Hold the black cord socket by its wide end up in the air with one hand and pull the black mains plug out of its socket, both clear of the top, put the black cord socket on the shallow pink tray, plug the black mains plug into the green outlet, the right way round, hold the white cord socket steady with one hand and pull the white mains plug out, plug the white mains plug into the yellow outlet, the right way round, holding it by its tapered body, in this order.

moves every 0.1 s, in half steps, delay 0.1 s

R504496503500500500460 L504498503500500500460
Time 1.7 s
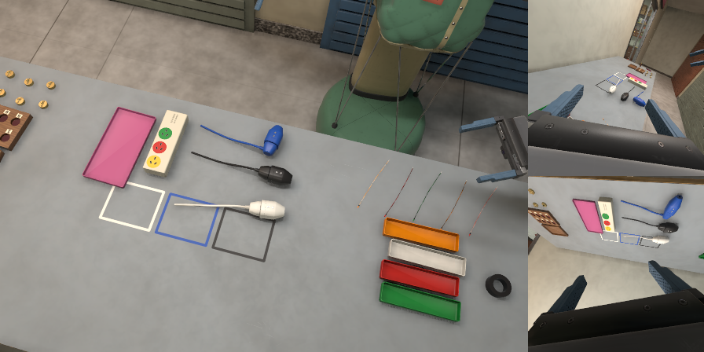C566 R487685442462565435591538484110e471689592 L618705353403517484483493598110e761776398

R505508493499494498460 L497498504498500501460
R508524476500486496460 L489496506496502500460
R510542459501478493460 L480496506495504498471
R512556446502470490480 L474498507492504497500
R516564440502464490500 L469498510489504497500
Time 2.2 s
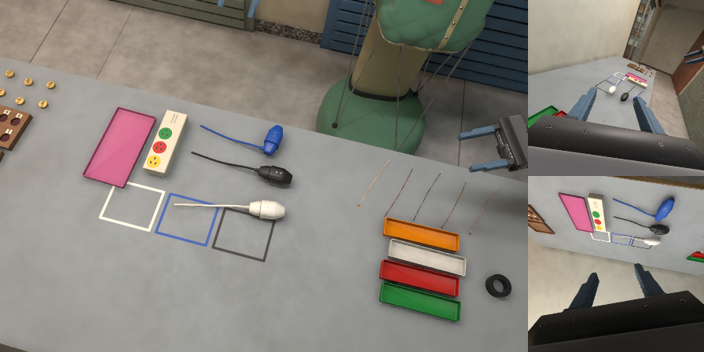C566 R489694434475567431594533499062e469691589 L614705354403517486485497599062e758776396

R515568438500462491500 L465496511487504498500
R512568437501464493500 L464496512487504498500
R513570434503464492500 L462498513487506498500
R512572433503464494500 L461498512486506496500
R513572430504464495500 L458496511485506497500
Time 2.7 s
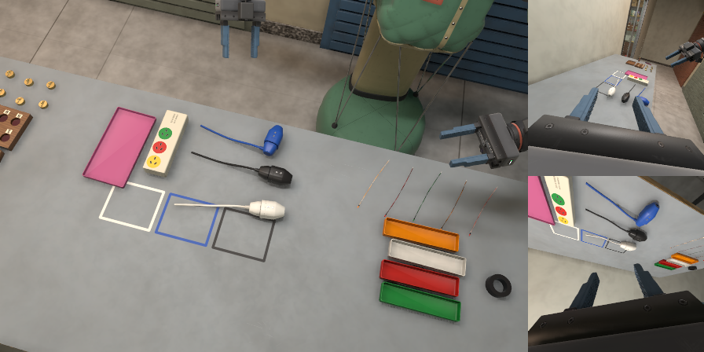C566 R492714415505570429591526532062e462695576 L603706356403519488490509599062e750774391

R513570430504464495500 L459496512486506499500
R516570428504464495500 L460496514487506498500
R517568430505464497500 L460496514486506496500
R518566432508464498500 L460496514486506496500
R523566432508464498500 L460496514487506498500
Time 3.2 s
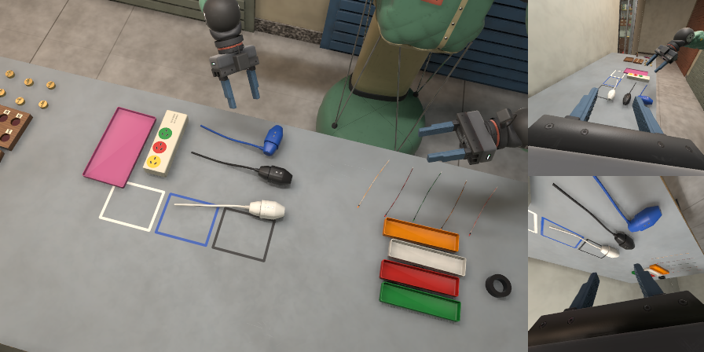C566 R495733396530573439576520562062e454705553 L591705359403521491496522598062e741771387

R525564432511464499500 L459498512487506498500
R526560437512466501500 L460496514487506498500
R527558440512466501500 L464496512487506498500
R529554448512466501500 L468498512487504498500
R530552455513466500500e502546388 L472496510489504497500
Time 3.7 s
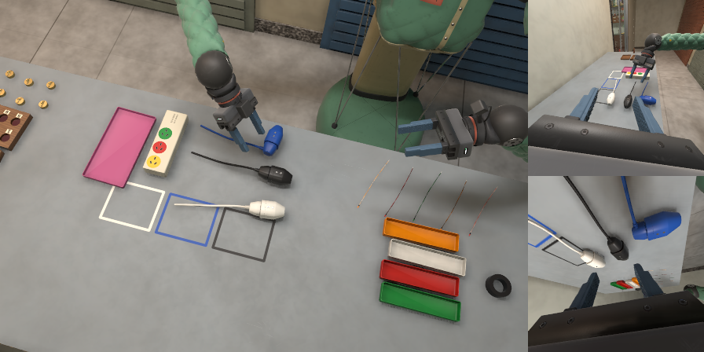C566 R501749380546578458555513583062e451717530 L581706361403523494501531595062e733769384

R530548466514468501500e506540400 L476494510492504497500
R530540475514470501500 L481496510493504499500
R525532487514476501500 L487498509
R516520492510484502500 L491496505497500499500
R510510497505490502500 L496496505497500499500
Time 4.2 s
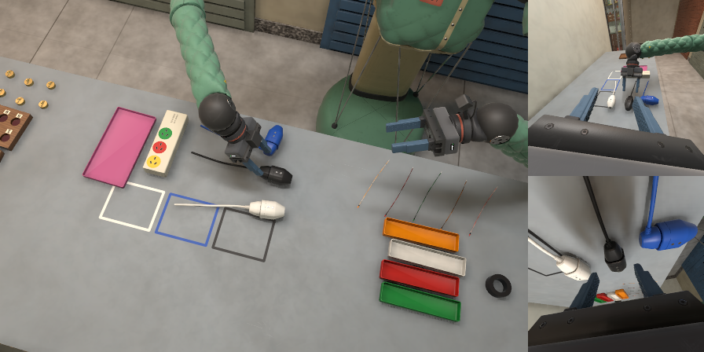C566 R508762373554583483530501596062e453727506 L574706363403524495505537593062e727767382

hold
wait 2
R503496501 L503496501
hold
R503496501
hold
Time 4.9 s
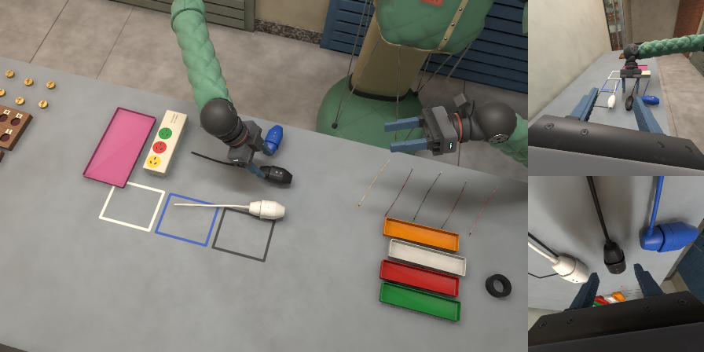C566 R509762372554583484528500596062e453727505 L574706363403524495505538592062e727767381

L504496503
R504494503 L505494504
R505492504 L505494504
hold
L504496503
hold
R503498501
R510512497
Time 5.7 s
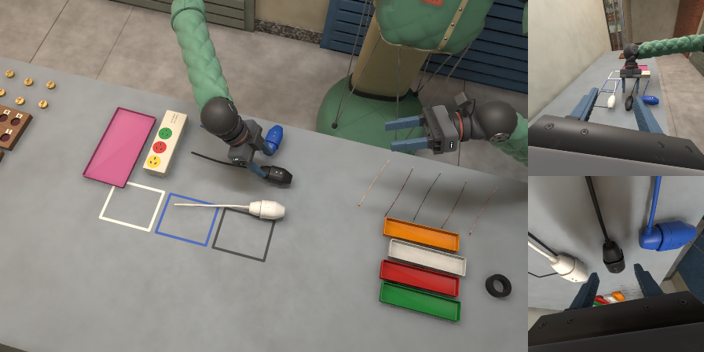C566 R509762373554583484528500596062e453727505 L574705363403524495505538592062e727766381

R520528494500502500500
R529540491
R531544490
R528540492
R524530494
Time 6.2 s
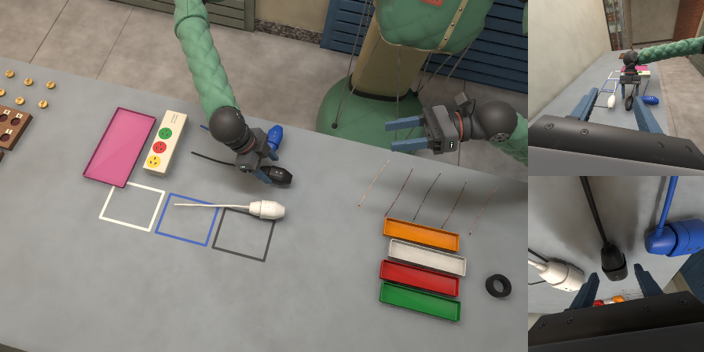C566 R515771371554583484529500596062e454731502 L574705363403524495505538592062e727766381

R519522497498500501500
R515516499
hold
R504500500
R501496502500500500460
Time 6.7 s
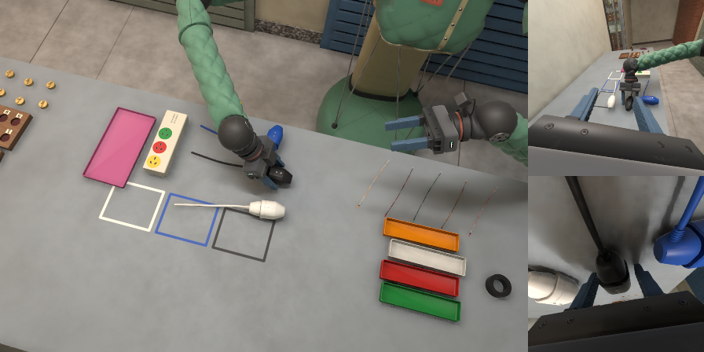C566 R518777370554583484529500596062e455733501 L574705363403524495505538592062e727766381

R501496502500500500460
R501496502500500500460
R503496501500500500460
R503496501500500500490
R503496501500500500490
R503496501500500500490
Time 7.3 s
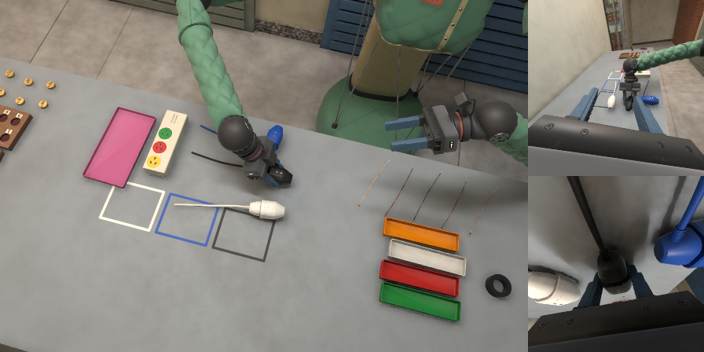C566 R518777369554583484529500596044e455733501 L574705363403524495505538592062e727766381

hold
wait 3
R501468502 L501496502497500499494
R501438502 L499498503497502499500
R502410504 L497498504497502499500
R504398503500504500500 L497498504497502499500
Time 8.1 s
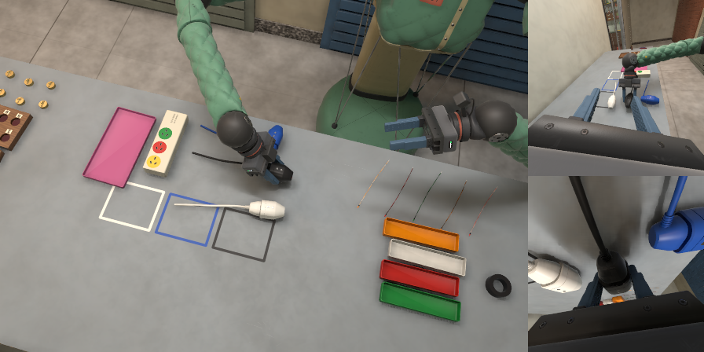C566 R518766370554583484529500596044e455731500 L573705363403525496506539592056e727766381

R506414499505516497500e501480484 L496496505497502499500
R508446498511528492500 L495498503496502497500
R511464499514532488500 L493500504495502498500
R512472498515532485500 L493498504495502498500
R514472497514532484500 L491498505495502498500
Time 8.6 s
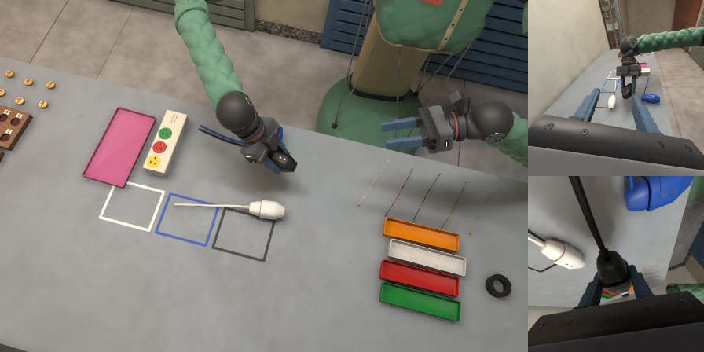C566 R520752369556580479549488586044e454726501 L571706364404526496508543590056e725765380

R517472498516530483500 L493496504495502498500
R519474497515530481500 L492498506495502498500
R519474497517528480500 L491496505494502497500
R519474497516526478500 L489498506492502497500
R520474496516524476500 L489498506492504497500
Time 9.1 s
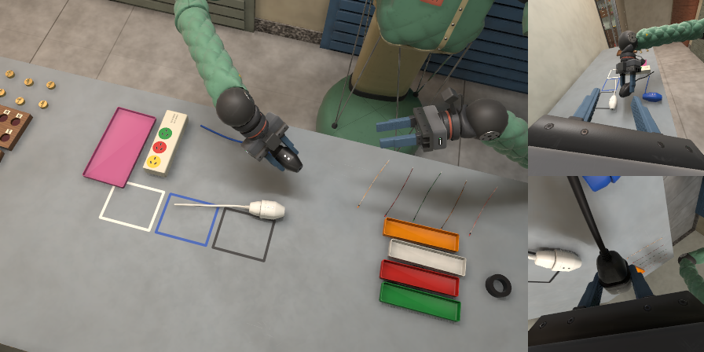C566 R524746368563573475566466567044e454726501 L568706364404528497511548587056e723762379

R520476496518524475500 L489500506494504497500
R520474496518522475500 L489498506495502498500
R520474496518522475500 L489498506493502499500
R519476497520520474500 L488496504492504497500
R519476497520518474500 L487496505492504497500
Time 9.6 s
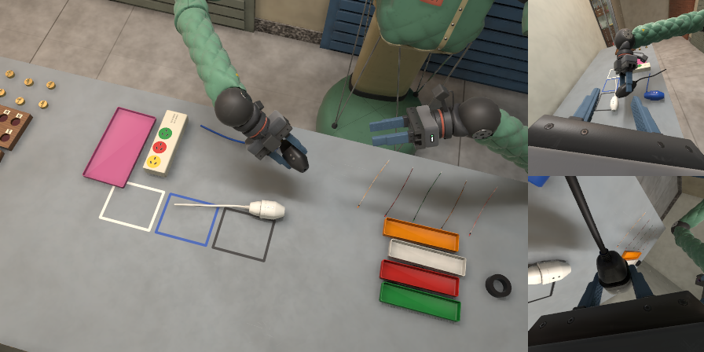C566 R528741366573563473567443547044e454726501 L565706365405530498514552584056e721761378

R518476495520518474500 L488498507493502499500
R516476496520518474500 L488500507493502499500
R516476496520518474500 L488498507495504498500
R516476496523516474500 L487498505494504497500
R516476496524516474500 L487498505492504497500
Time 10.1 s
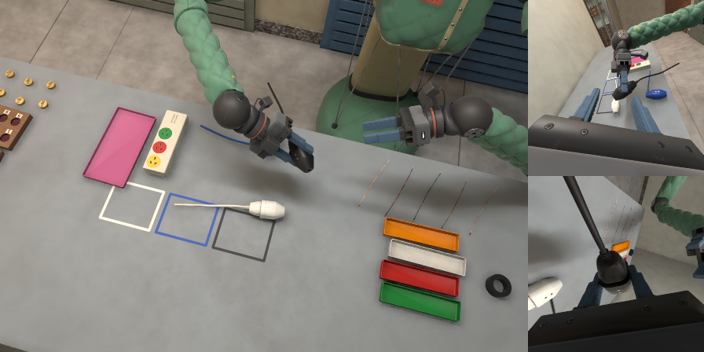C566 R532735365582550471556420523044e454727502 L561707366405532499518557580056e717759377

R516476496524516474500e502502487 L487498505493504499500
R514478497523514474500 L485498506493502499500
R512478498523514474500 L485498506493502499500
R512478496524514474500 L487500505493504499500
R512476496524514474500 L487502505493504499500
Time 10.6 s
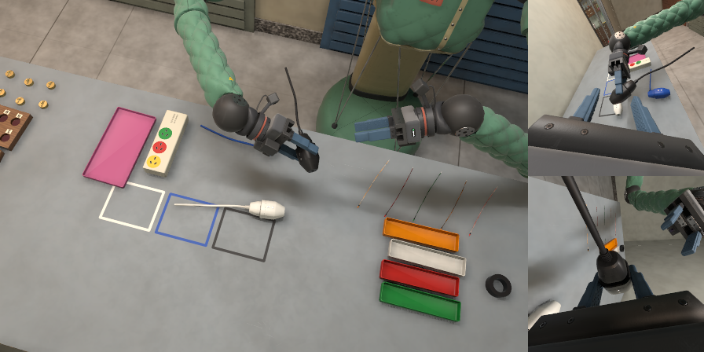C566 R536730363589535469534406493044e454727502 L556707367406533500522562575056e713756376

R512478496524512474500 L488500502494502501500
R512478496527512474500 L488500502496502500500
R512480496525512475500 L490500503496502500500
R510480497525512475500 L491498505496502500500
R510480497526512477500 L491498505496502500500
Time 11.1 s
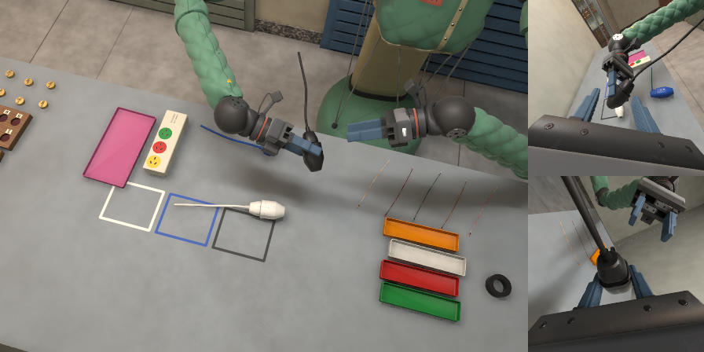C566 R538725362592521466510406468044e454728502 L552708367406534500524566572056e710756376

R510480497528512476500 L493500504496502500500
R510480497528510476500 L495500503496502500500
R508482498529510478500 L495500503
R508482498529510478500 L495498503497502499500
R508482498529508478500 L496498502
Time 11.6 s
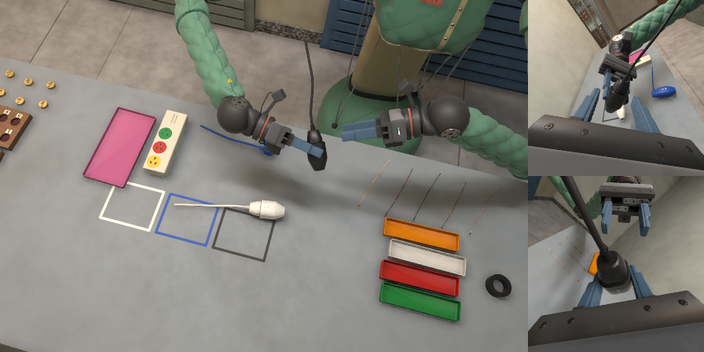C566 R540721361591512461487419444044e454728503 L549709367406534501525568569056e708755375

R508484498526508480500 L498498501498500501500
R508488498519506485500 L500498500498500501500
R506490499513504491500 L501498502
R504492500506502495500
hold
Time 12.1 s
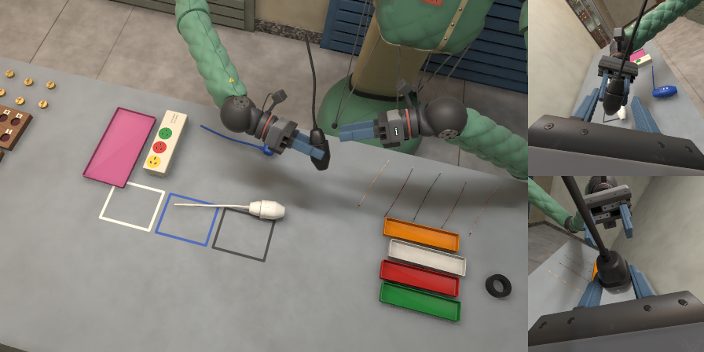C566 R541719360591508458475431432044e454727503 L549709367406534501525569568056e708755375

L502496504
hold
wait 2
L479506502498502501500
L454516502
L444518505
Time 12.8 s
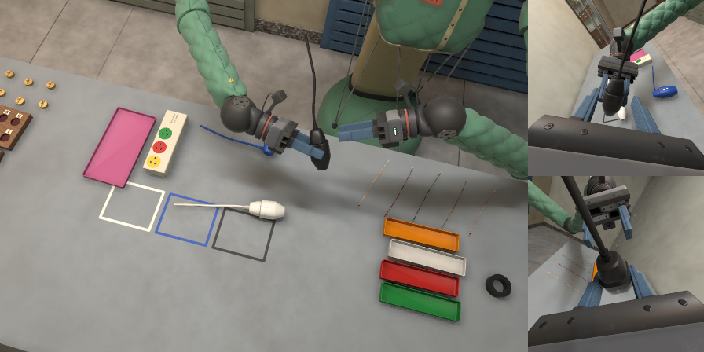C566 R541719360591507458474431432044e454727503 L545711367406534501526569567056e703756376

R501496502 L450516504
L462510504
L477506503
L491500505
hold
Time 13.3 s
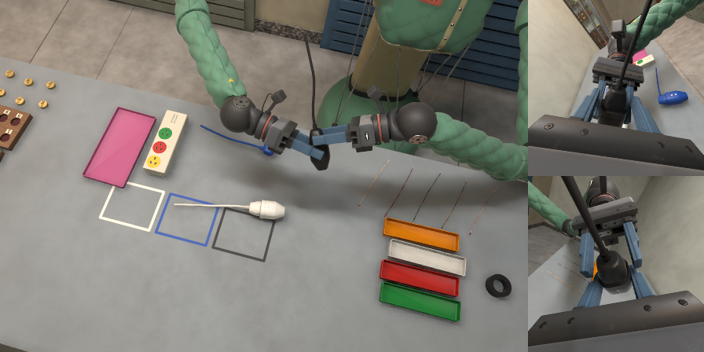C566 R541719360591507458474431432044e454727503 L534714367406534501526569567056e696756376

hold
L503496501499500498460
L503496501499500498460
L501496502500500500460
L503498501501500502490
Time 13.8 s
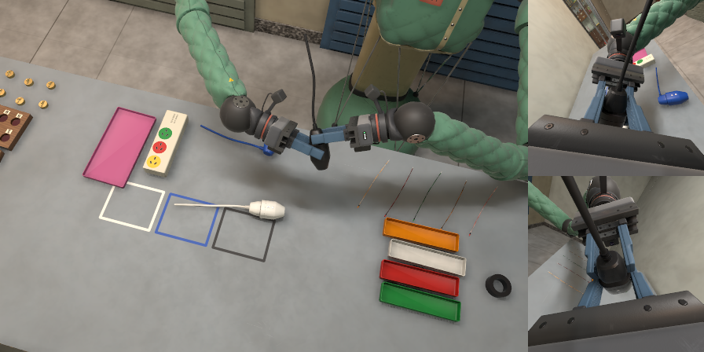C566 R541719360591507458474431432044e454727503 L534715367406535501526569567036e696756376

L504496503500500500490
R504496503500500500500 L504496503500500500490
hold
hold
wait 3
L499490512
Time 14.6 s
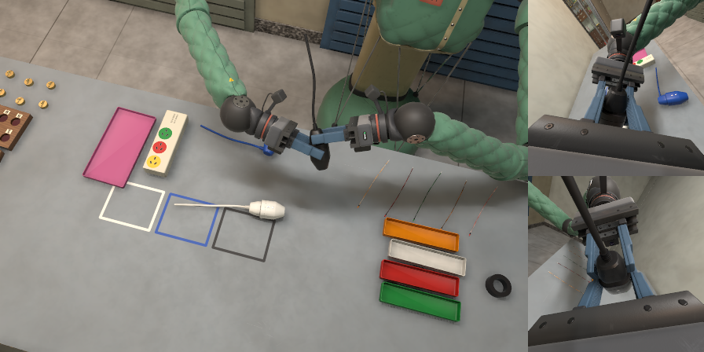C566 R541719360591508458475431432044e454727503 L534715367406534501526569567036e696756376

L497482520
L495478525
L496476527
L496472531
L495470534
